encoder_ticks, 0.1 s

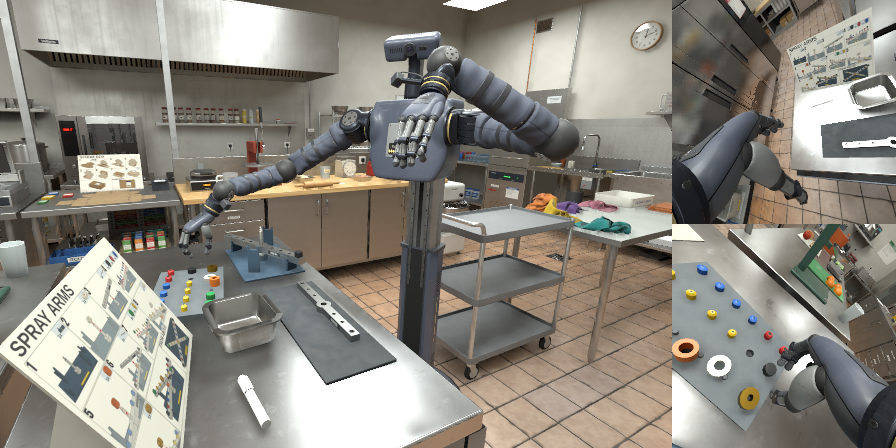R joints 34 49 -34 70 36 -54 38, 618 -487 982, -1 1 -100, 91 -42 -1, 36, tips 15 21 125, 23 72 126, 7 73 125, -10 40 66, -22 39 60. L joints 80 49 -52 108 62 -97 47, 563 236 1327, 0 0 -100, -100 0 0, 96, tips 15 12 123, 21 -106 124, 4 -106 125, -13 -107 122, -28 -104 102. Torso joints 891. Base. Camera 1281 565 1392, -78 -57 -26, -59 81 1
2437,2610,1656,2844,2457,1428,2477,36,15,21,125,23,72,126,7,73,125,-10,40,66,-22,39,60,2957,2607,1454,3273,2755,941,2580,96,15,12,123,21,-106,124,4,-106,125,-13,-107,122,-28,-104,102,891,0,0,2048

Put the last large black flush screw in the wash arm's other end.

2449,2595,1653,2800,2457,1454,2454,36,15,22,125,24,71,125,7,74,126,-10,40,66,-21,39,59,2957,2608,1455,3274,2756,941,2580,96,15,12,123,21,-106,124,4,-106,125,-13,-107,122,-28,-104,102,891,0,0,2048
